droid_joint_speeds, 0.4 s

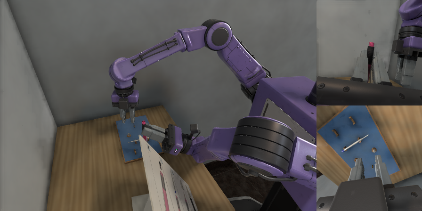R joints 140 2 5 73 18 -80 -54, 594 -229 120, -1 0 -100, 99 -15 -1, 26. L joints 117 -13 47 103 -126 -134 8, 526 -95 172, 90 -14 42, -15 -99 0, 12. Torso joints 591. Base. Camera 536 384 585, -9 -83 -55, -99 11 -1

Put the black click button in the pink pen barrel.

[-0.17, 0.04, -0.03, 0.01, -0.10, 0.23, -0.12, 0.73, 0.00, 0.00, 0.00, 0.00, 0.00, -0.01, 0.00, 1.00, 0.000, 0.000, 0.000, 0.000]
